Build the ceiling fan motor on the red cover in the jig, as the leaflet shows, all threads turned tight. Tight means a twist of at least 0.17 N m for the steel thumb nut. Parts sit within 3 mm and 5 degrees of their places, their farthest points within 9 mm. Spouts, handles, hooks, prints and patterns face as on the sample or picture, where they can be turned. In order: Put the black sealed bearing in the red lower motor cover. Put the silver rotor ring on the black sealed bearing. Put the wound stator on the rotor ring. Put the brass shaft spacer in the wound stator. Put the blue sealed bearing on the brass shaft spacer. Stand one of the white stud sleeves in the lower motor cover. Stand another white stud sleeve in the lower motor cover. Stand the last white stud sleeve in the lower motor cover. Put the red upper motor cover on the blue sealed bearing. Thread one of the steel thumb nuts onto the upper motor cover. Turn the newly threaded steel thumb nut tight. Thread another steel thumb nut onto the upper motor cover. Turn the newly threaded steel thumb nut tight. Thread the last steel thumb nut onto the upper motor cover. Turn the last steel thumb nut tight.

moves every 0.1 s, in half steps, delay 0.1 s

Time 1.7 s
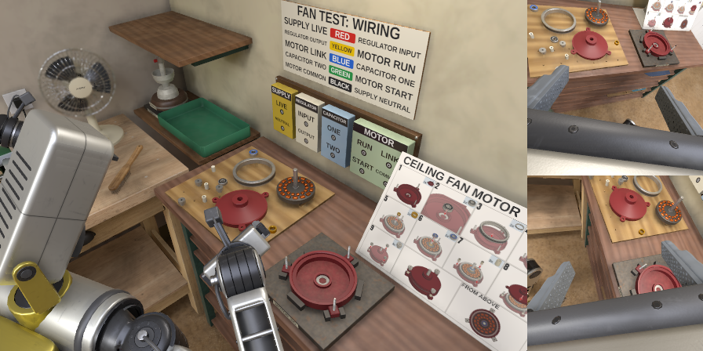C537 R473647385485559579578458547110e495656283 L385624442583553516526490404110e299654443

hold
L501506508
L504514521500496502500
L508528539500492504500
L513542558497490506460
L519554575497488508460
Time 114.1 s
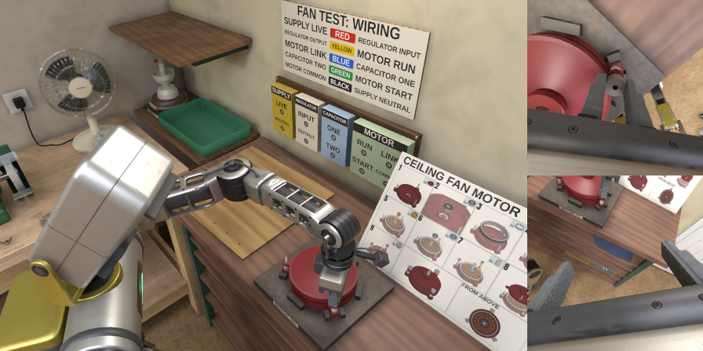C537 R484647314553559561584458467110e417656235 L525692382500600500444500417023e473643433

L500502500500606500500
L500502500502606500500
L500502500502606500500
L500502500500606500500
L500502500500606500500
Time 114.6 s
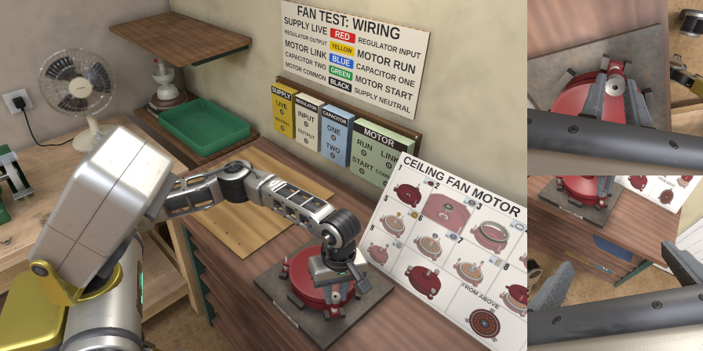C537 R484647314553559561584458467110e417656235 L525692382500600500400500500023e473644433

L500502500500606500500
L500502500500606500500
L500502500500606500500
L500502500500606500500
L500502500500606500500
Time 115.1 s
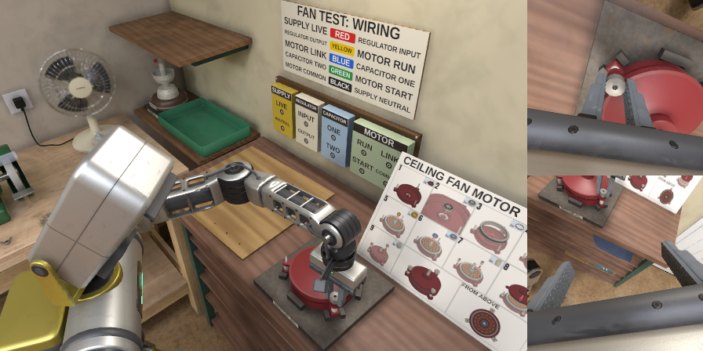C537 R484647314553559561584458467110e417656235 L525692382500600500444500583023e473645432

L500502500500606500500
L500502500500606500500
L500502500500606500500
L500502500500600500500
L500502500500564500500
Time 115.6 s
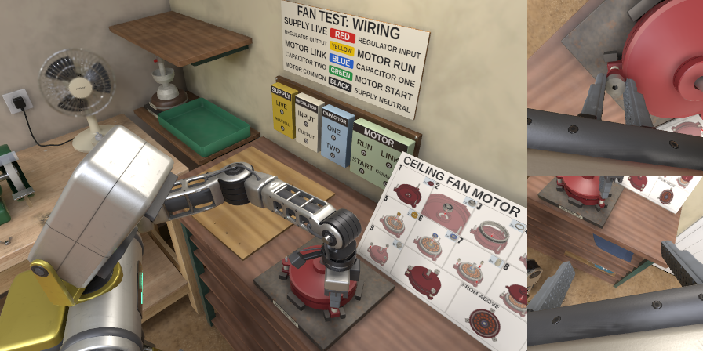C537 R484647314553559561584458467110e417656235 L525692382500600500537500593023e474646432

L500502500500524500500
hold
hold
L500502500500500500510
L500502500500500500509
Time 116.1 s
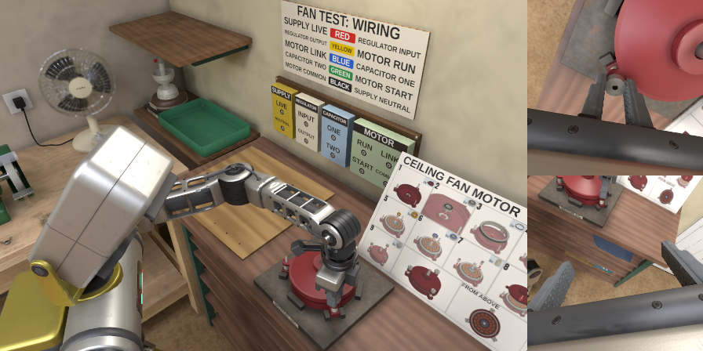C537 R484647314553559561584458467110e417656235 L525692382500600500554500584026e474646432

L500500500500492500500
L500498500500454500500
L500498500500412500500
L500500500500392500500
L500500500500388498500
